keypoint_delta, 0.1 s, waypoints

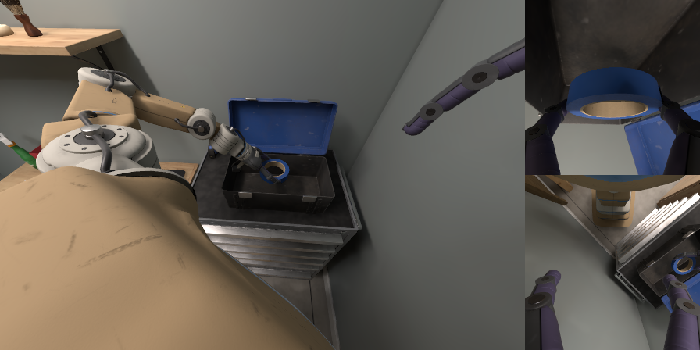R 204 95 100, 0 100 0, -65 0 76, 126, tips 0 -74 146, 0 74 147. L 41 487 459, 65 74 17, -26 0 97, 102, tips 0 62 147, 0 -57 147. Camera 619, 0 75 66, 100 0 0

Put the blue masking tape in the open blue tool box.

R500500500500501500500500500 L520578497504499488497499515t500481501i500530499
